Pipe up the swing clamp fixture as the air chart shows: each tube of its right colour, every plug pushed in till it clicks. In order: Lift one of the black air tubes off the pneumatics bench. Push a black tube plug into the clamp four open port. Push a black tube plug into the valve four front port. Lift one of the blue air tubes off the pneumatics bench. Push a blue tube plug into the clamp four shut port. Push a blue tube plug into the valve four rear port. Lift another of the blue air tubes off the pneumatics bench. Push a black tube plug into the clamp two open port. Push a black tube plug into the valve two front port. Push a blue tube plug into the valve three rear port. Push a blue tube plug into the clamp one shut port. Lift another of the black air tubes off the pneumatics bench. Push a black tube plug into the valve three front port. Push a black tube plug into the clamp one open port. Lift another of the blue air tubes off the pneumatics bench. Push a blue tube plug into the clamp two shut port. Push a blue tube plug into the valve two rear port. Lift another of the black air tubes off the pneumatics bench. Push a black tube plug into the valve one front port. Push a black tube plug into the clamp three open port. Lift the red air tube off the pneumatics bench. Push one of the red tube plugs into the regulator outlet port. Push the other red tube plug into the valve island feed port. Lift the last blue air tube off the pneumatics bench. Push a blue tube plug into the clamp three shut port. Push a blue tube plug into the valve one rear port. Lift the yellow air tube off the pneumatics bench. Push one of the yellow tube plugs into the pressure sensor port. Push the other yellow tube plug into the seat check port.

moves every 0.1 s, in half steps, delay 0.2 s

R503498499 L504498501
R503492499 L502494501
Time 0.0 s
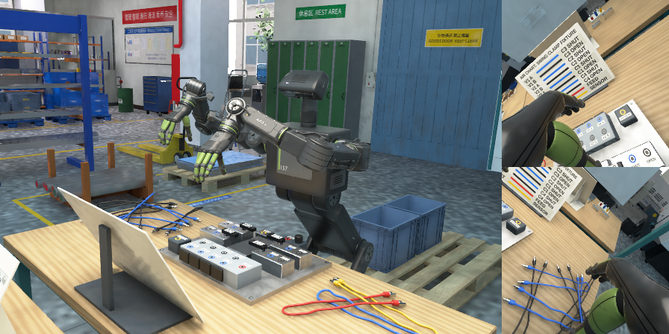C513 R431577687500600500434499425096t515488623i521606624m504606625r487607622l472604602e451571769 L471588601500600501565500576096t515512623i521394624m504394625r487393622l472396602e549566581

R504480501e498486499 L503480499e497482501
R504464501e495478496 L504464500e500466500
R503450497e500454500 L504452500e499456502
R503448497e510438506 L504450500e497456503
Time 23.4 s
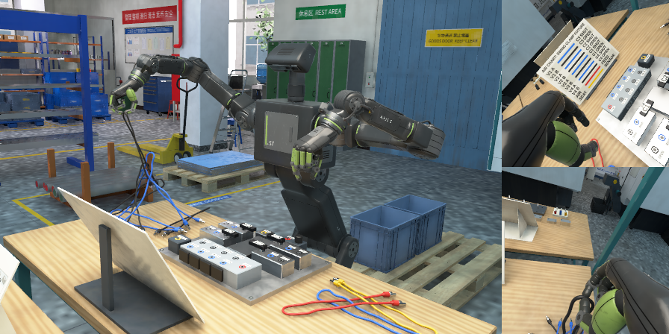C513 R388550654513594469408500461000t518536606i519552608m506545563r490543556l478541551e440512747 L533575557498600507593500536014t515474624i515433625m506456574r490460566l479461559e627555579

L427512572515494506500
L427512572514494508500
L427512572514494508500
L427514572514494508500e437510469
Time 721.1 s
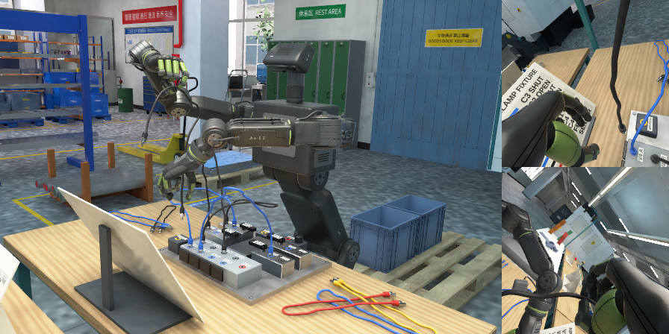C513 R449522568525579444562442447000t518535607i522552609m506545563r490543556l478542551e435538667 L452593561501597523600501494035t515478625i523428625m506428625r490459565l479461559e551546557

hold
hold
hold
hold
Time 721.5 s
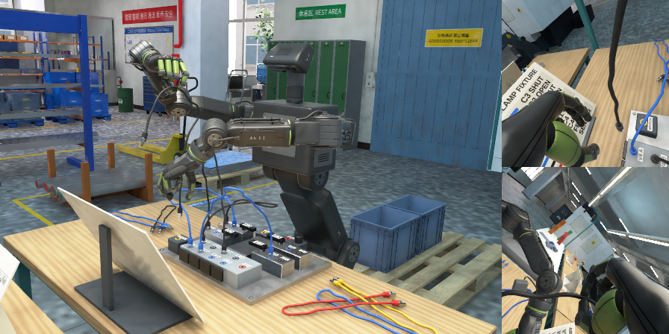C513 R449522568525579444562442447000t518535607i522552609m506545563r490543556l478542551e435538667 L452593561501597523600501494035t515478625i523428625m506428625r490459565l479461559e551546557

hold
hold
hold
hold
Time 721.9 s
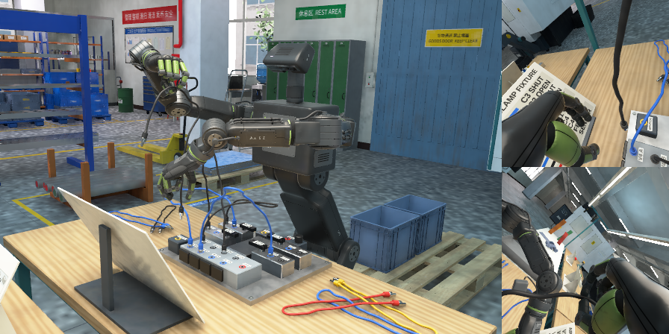C513 R449522568525579444562442447000t518535607i522552609m506545563r490543556l478542551e435538667 L452593561501597523600501494035t515478625i523428625m506428625r490459565l479461559e551546557

hold
hold
hold
hold
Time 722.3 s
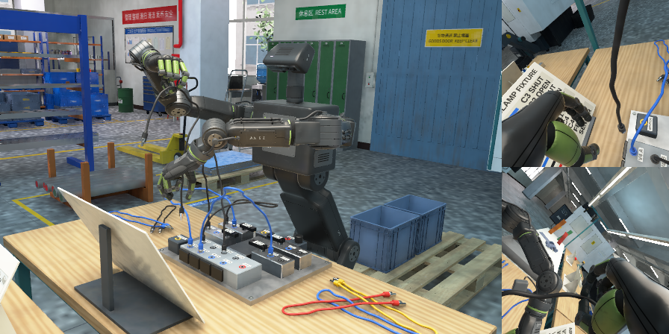C513 R449522568525579444562442447000t518535607i522552609m506545563r490543556l478542551e435538667 L452593561501597523600501494035t515478625i523428625m506428625r490459565l479461559e551546557

hold
hold
hold
hold
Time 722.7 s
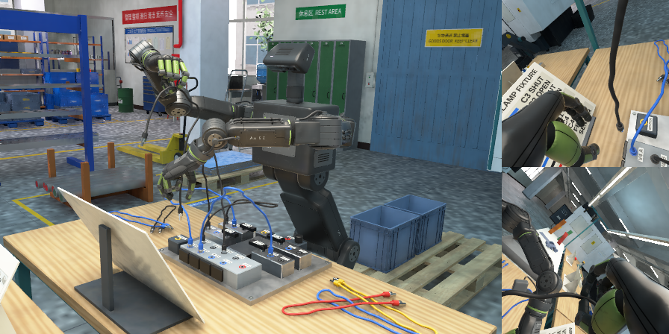C513 R449522568525579444562442447000t518535607i522552609m506545563r490543556l478542551e435538667 L452593561501597523600501494035t515478625i523428625m506428625r490459565l479461559e551546557

hold
hold
hold
hold
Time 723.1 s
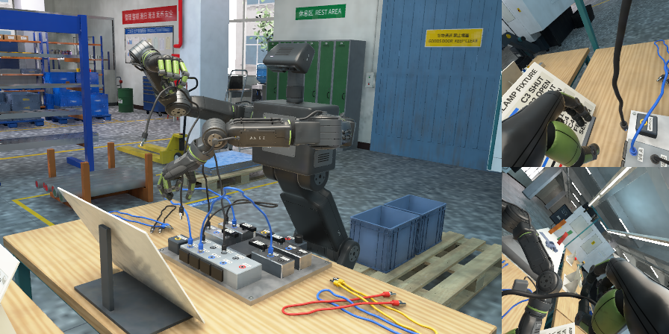C513 R449522568525579444562442447000t518535607i522552609m506545563r490543556l478542551e435538667 L452593561501597523600501494035t515478625i523428625m506428625r490459565l479461559e551546557

hold
hold
hold
hold
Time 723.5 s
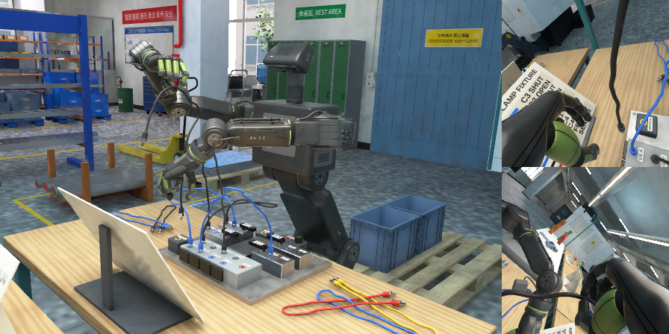C513 R449522568525579444562442447000t518535607i522552609m506545563r490543556l478542551e435538667 L452593561501597523600501494035t515478625i523428625m506428625r490459565l479461559e551546557

hold
hold
hold
hold
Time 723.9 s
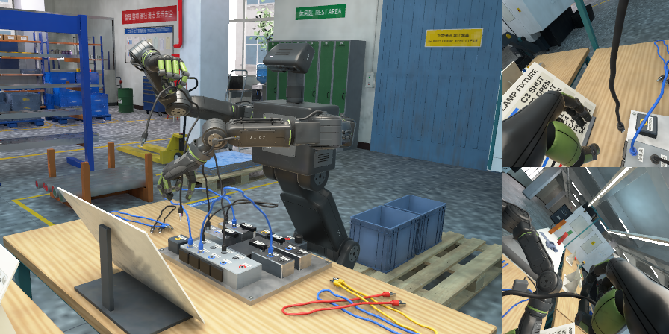C513 R449522568525579444562442447000t518535607i522552609m506545563r490543556l478542551e435538667 L452593561501597523600501494035t515478625i523428625m506428625r490459565l479461559e551546557

hold
hold
L499514514501506498500
L495530528501512498500
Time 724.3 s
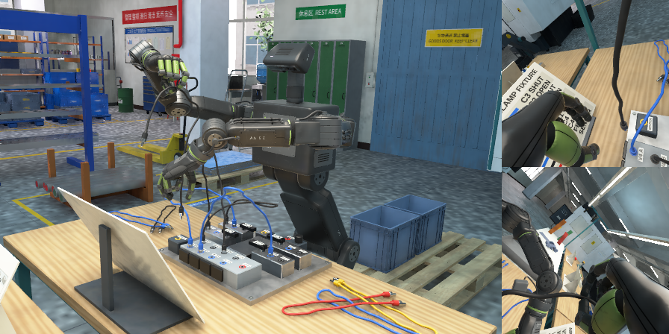C513 R449522568525579444562442447000t518535607i522552609m506545563r490543556l478542551e435538667 L452593561501597523600501494035t515478625i523428625m506428625r490459565l479461559e551546557

L493538540503516499500
L495538547504518501500e479522505
L501534548504516501500
R502496505 L507528543503514499500
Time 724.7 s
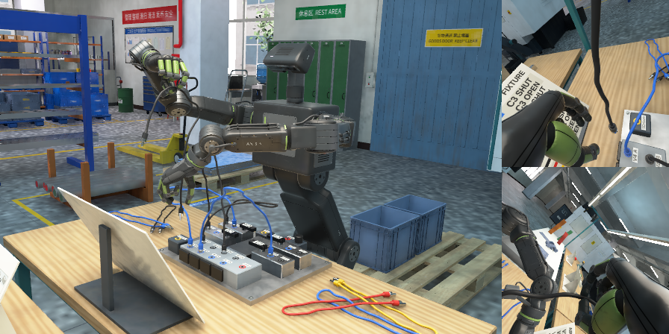C513 R449522568525579444562442447000t518535607i522552609m506545563r490543556l478542551e435538667 L451600567504597524599500484035t515478625i523428625m506428625r490459565l479461559e548550557

L509522531
L507518520t500498499i500499500
R501498503 L510510508t500494499i500501500m500502500
L512502502t500499500i500502500
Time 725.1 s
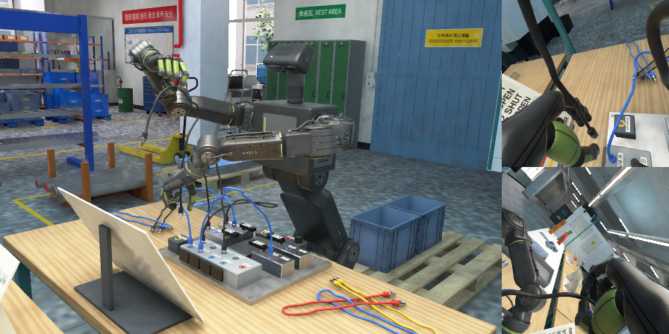C513 R449521568525579444562442447000t518535607i522552609m506545563r490543556l478542551e435538667 L452606574506597525597500476035t515478625i523428625m506428625r490459565l479461559e548553557

L513498499t501494499m500502500
L513498499t500502500
L511496500
L508496501m500499501
